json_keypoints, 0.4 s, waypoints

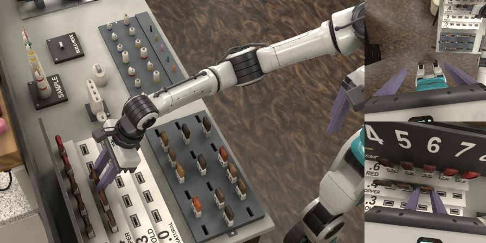R 689 -425 872, 49 -9 -86, -18 -98 0, 33. L 372 12 1297, 0 0 -100, 0 -100 0, 128. Camera 869 206 1991, -33 -48 -81, -83 56 1
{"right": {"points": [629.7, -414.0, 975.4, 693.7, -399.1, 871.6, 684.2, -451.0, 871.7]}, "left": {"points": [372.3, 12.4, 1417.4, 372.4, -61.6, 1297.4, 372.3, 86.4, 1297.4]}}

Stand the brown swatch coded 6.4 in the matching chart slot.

{"right": {"points": [629.8, -414.0, 975.3, 695.0, -391.7, 871.4, 682.8, -458.4, 871.6]}, "left": {"points": [372.2, 12.2, 1417.4, 372.3, -61.8, 1297.4, 372.3, 86.2, 1297.4]}}
